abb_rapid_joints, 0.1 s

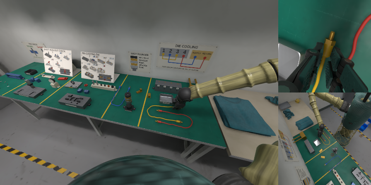R joints 137 52 17 132 64 48 6, 600 -354 48, 33 -11 -94, -90 26 -35, 16. Torso joints 619. Base. Camera 132 -10 672, 73 -7 -68, -9 -100 0
MoveAbsJ [137.0,52.0,16.9,131.7,63.8,48.4,5.5], vmax, fine, tool0;
g_MoveTo 15.8;
Set_torso [618.6];
Set_base [0.0,0.0,0.0];

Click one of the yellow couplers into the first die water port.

MoveAbsJ [139.5,48.1,18.1,128.6,71.0,45.7,-7.3], vmax, fine, tool0;
g_MoveTo 0.1;
